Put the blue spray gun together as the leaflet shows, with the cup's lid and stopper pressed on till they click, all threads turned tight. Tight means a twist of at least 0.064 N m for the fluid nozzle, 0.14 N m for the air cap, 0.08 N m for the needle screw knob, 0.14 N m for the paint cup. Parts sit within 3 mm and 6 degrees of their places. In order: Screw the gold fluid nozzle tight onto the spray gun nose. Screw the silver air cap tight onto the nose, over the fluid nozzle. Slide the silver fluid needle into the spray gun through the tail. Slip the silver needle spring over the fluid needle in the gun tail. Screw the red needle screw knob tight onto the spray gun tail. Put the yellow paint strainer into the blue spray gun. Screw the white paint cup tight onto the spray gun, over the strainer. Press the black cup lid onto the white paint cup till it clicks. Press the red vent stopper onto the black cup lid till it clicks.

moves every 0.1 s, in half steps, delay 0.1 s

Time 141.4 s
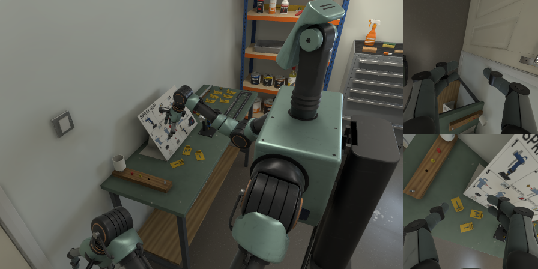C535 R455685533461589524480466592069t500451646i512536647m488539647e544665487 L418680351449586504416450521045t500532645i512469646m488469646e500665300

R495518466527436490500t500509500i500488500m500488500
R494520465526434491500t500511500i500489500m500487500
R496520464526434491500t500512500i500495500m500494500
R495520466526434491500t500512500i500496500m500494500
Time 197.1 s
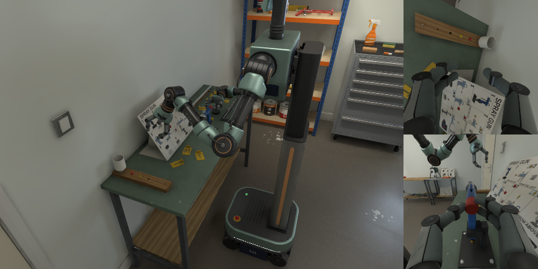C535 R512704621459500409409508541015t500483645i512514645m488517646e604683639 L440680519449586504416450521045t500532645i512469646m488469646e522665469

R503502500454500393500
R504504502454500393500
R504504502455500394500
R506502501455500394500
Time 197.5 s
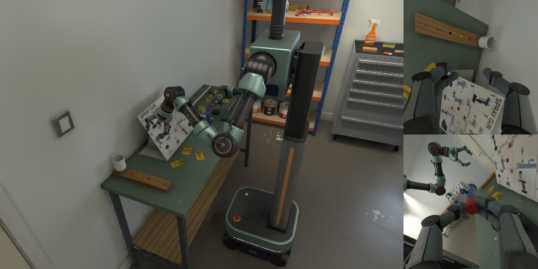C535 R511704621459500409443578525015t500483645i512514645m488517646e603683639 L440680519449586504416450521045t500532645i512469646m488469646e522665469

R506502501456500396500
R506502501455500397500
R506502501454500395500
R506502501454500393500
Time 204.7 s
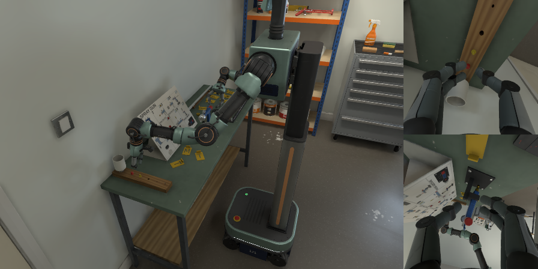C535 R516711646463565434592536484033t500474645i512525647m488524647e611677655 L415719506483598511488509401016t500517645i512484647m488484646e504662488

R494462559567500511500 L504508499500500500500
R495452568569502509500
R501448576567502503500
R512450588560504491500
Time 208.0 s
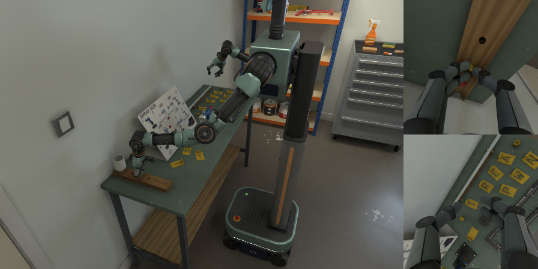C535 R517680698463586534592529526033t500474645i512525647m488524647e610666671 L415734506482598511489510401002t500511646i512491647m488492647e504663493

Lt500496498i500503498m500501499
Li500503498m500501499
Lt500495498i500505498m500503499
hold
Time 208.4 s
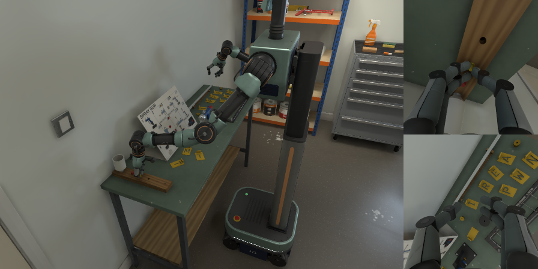C535 R517680698463586534592529526033t500474645i512525647m488524647e610666671 L415734506483598512489510401000t500509645i512492647m488494646e504663493

hold
L503482498
L503464498
L503450498t500497499
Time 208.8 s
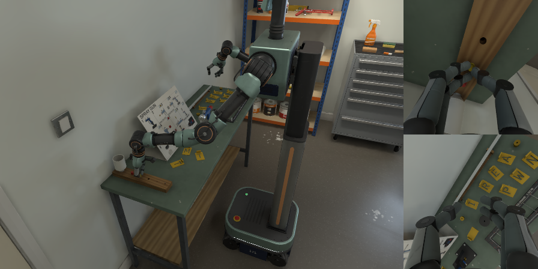C535 R517680698463586534592529526033t500474645i512525647m488524647e610666671 L415734506483598512489510401000t500508645i512492647m488496645e504663492

L504448499498502501500m500499500
L514444505496504505500
L523438511497506510500
L538436515497508512500
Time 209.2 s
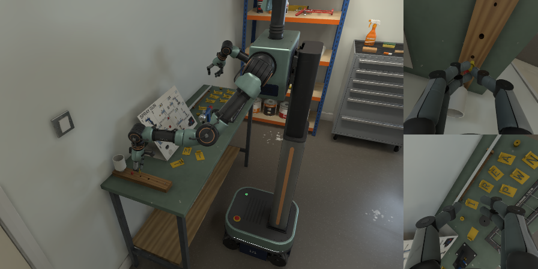C535 R517680698463586534592529526033t500474645i512525647m488524647e610666671 L416723506481598510487508401000t500509645i512492647m488496646e506664488

L552430517495510514500
L565422517494510512500
L573418519495512511500
L573414519498514504500m500501500
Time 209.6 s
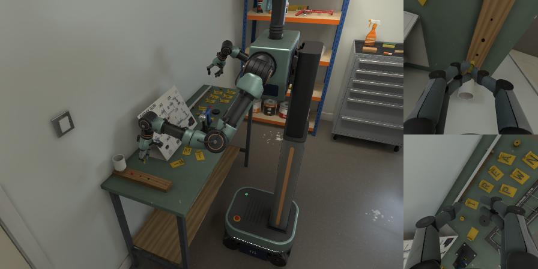C535 R517680698463586534592529526033t500474645i512525647m488524647e610666671 L426709509473596508480503402000t500509645i512492647m488496646e516666478

L572412517502514496500i500506498
L567408518506516491500
L566408519507516485500
L565420517507516483500
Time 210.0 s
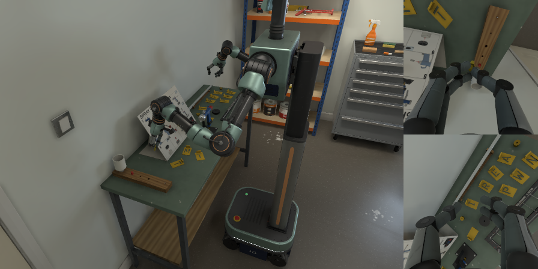C535 R517680698463586534592529526033t500474645i512525647m488524647e610666671 L441691513474596511470503405000t500509645i512492647m488496646e519660464

L562432517505514484500
L557454513502512489500
L544472510500510493500
L525486504i500505498
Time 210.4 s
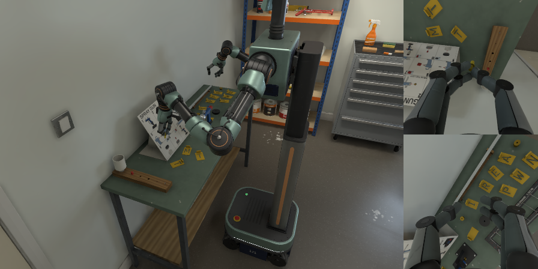C535 R517680698463586534592529526033t500474645i512525647m488524647e610666671 L454677517485598516462509408000t500509645i512492647m488496646e516651457

Lt500497499m500499500
hold
hold
hold
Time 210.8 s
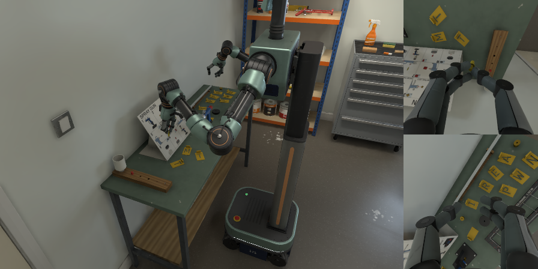C535 R517680698463586534592529526033t500474645i512525647m488524647e610666671 L457676518487598516460509409000t500509646i512492647m488496646e516649456

B500500499
B496494492
B490484477
B483473461
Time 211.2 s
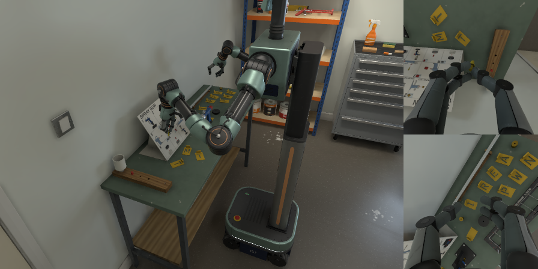C535 R520680699464586535593529524033t500474645i512525647m488524647e611666672 L457676520487598517458510410000t500509646i512492647m488495646e516649457

L513492508 B476464446
B471457437
B468452429
B467451428
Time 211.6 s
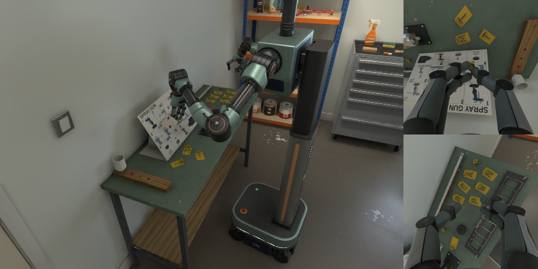C535 R560680720470586540595529509033t500474645i512525647m488524647e642665677 L470676553490598518444509417000t500509646i512492647m488495646e517649478

B468453430
B472459438
B477465448
R494496495 B482473460
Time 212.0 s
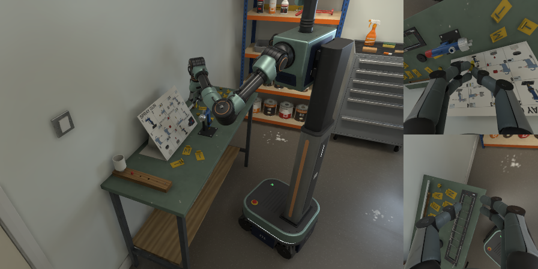C535 R614680736477586545595530490033t500474645i512525647m488524647e685666678 L492675590493598519429509430000t500509646i512492647m488495646e523649508

B489484476
hold
hold
hold
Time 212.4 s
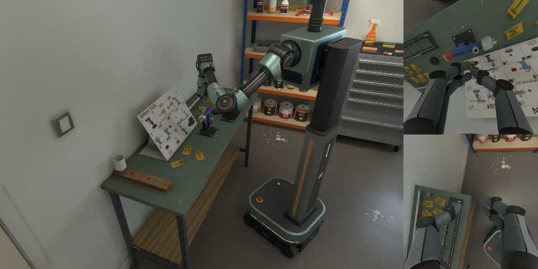C535 R630680738480586546594530485033t500474645i512525647m488524647e702666675 L500675600494598520425509434000t500509646i512492647m488495646e527650519

hold
hold
hold
hold
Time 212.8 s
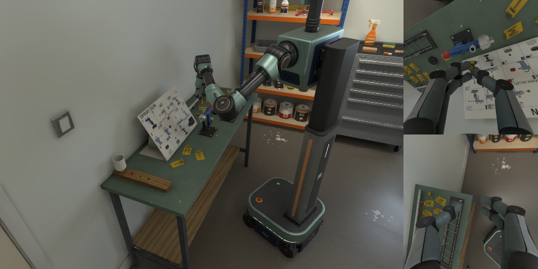C535 R628680738481586547594529485033t500474645i512525647m488524647e701666675 L498676599495598520425509434000t500509646i512492647m488495646e527649518

hold
hold
hold
L500506497
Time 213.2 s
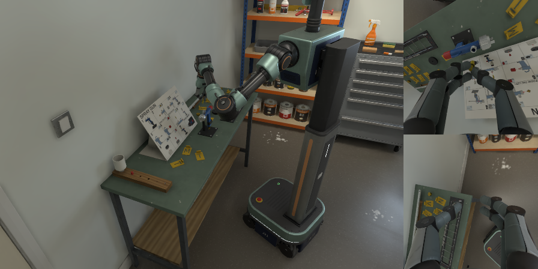C535 R629680738481586547594529485033t500474645i512525647m488524647e701666675 L498676599495598520425509434000t500509646i512492647m488495646e527649518

L503514498
L503520498
L502520499
L500512497
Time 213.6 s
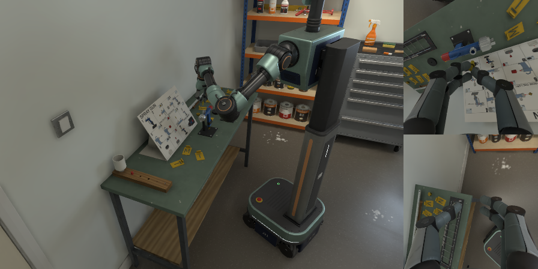C535 R629680738481586547594529485033t500474645i512525647m488524647e701666675 L499679599495598520425509434000t500509646i512492647m488495646e528650518

hold
hold
hold
hold
L508512497499500496500
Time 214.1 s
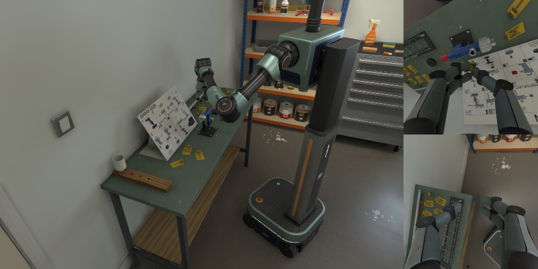C535 R629680738481586547594529485033t500474645i512525647m488524647e701666675 L498681599495598520425509434000t500509646i512492647m488495646e529651518

L511526495497500490500
L508528494
L505522496499500496500
L503518498
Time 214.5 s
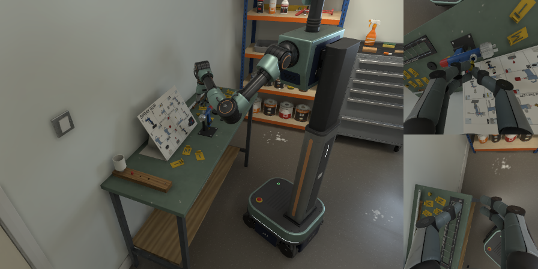C535 R629680738481586547594529485033t500474645i512525647m488524647e701666675 L500685598499598519426512434000t500509646i512492647m488495646e530653518

L502516496
L500516497
L502514499
L502514499
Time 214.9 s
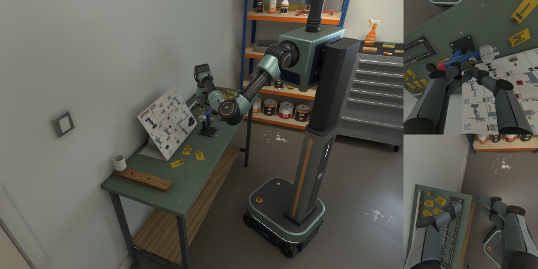C535 R629680738481586547594529485033t500474645i512525647m488524647e701666675 L500689598500598519426513434000t500509646i512492647m488495646e532655518

L502514499
hold
hold
hold
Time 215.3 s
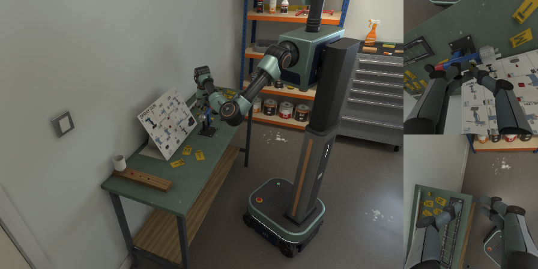C535 R629680738481586547594529485033t500474645i512525647m488524647e701666675 L500692598500598519426513434000t500509646i512492647m488495646e533657518

Lt500499500i500503499
L502498499500502500500t500499500i500501500
Lt500501500i500498500m500498500
L502498499500502500500t500503500i500497500m500497500
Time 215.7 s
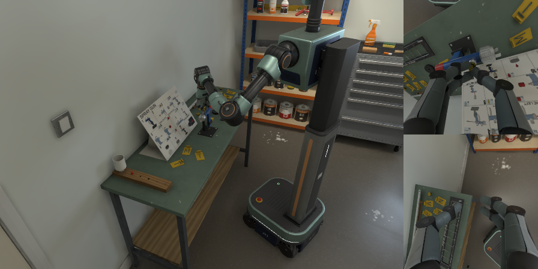C535 R629680738481586547594529485033t500474645i512525647m488524647e701666675 L500692598500598519425513435000t500509646i512492647m488495646e533657519

Lt500504499i500496499m500495500
L502496499t500507500i500493500m500492501
L502476499500498500500t500505500i500495500m500492501
L500456497501496502500i500497500
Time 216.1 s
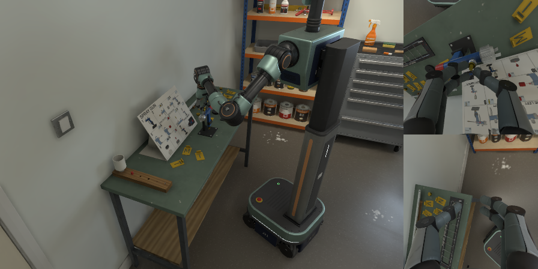C535 R629680738481586547594529485033t500474645i512525647m488524647e701666675 L500691598500598519425513435010t500515646i512486647m488489646e533657519

L490450497501492512500t500509500i500491500m500489501
L475454493501486522500t500517500i500483500m500482500
L457460489500480534500t500524500i500476500m500475500
L447464484501476542500t500523500i500477500m500476500
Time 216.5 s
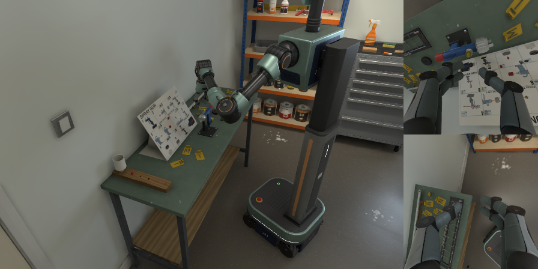C535 R629680738481586547594529485033t500474645i512525647m488524647e701666675 L496682598488598519429505429035t500527646i512475647m488475647e530651517

L452470485503478538500i500484499
L463476490504482529500
L481486494
hold
